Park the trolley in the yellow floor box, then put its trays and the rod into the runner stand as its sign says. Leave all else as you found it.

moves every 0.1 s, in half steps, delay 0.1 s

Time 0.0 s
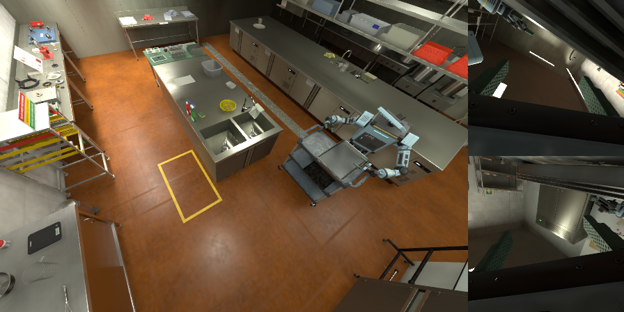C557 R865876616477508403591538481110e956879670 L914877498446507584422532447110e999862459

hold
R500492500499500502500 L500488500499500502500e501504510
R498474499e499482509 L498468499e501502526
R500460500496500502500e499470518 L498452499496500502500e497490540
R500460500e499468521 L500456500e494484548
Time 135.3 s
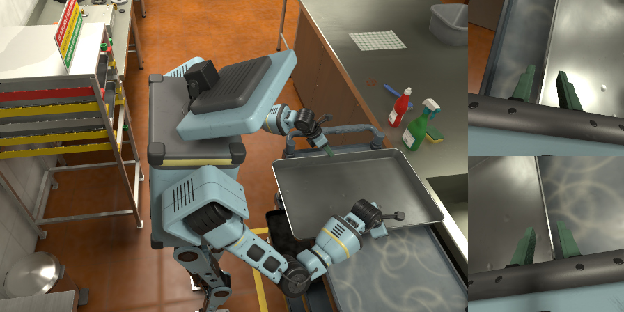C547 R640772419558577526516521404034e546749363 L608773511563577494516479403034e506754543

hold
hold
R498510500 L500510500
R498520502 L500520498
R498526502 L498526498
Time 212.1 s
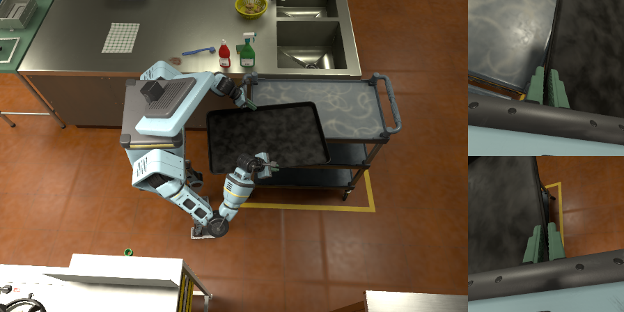C560 R536841427566571524511522403009e466848362 L511841520570571492510479403009e439848575

B497502500
R502500500 B498502497
B497503490
B494507482
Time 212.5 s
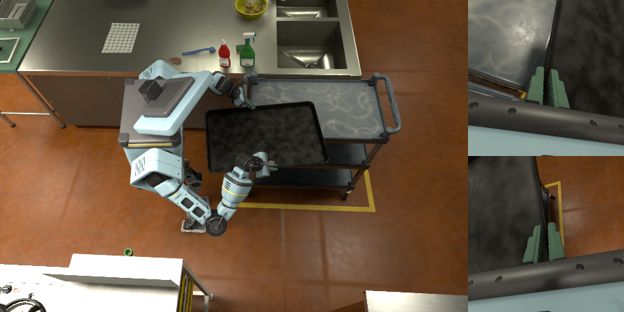C560 R535842427566571523510522403009e464848363 L510842520569572492510479403009e437848576

B492510475
B489513468
B487516461
B485519454
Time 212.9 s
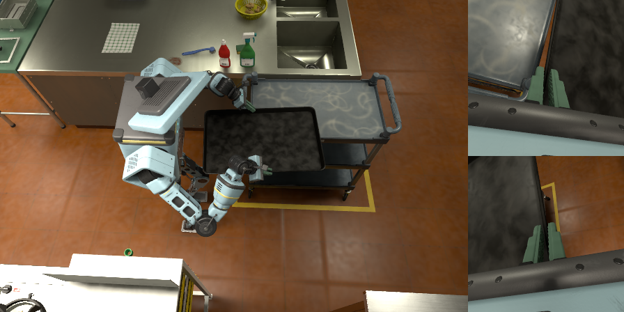C560 R527842421568571517502522403009e453848362 L510841515569571486502479402009e442848577

B483521448
B481523442
B479526437
B478528433
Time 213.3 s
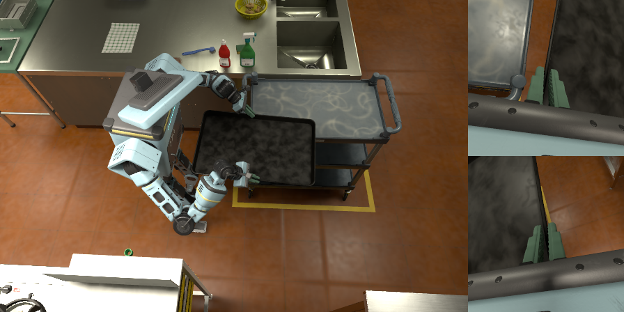C560 R510842410570571506486522404009e429848364 L509841505565571475486479403009e451848578

B477530428
B477531424
B476532422
B475533420
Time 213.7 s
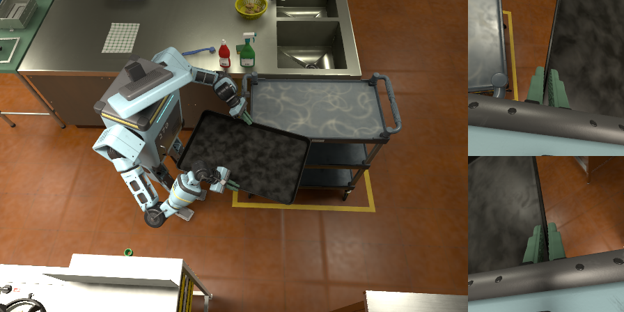C560 R485841400570571491465522409009e397848372 L505841493558571461465479409009e464848576

B474534416
B474535416
R498496504498498498500 B474535417
R500498502 B474534417
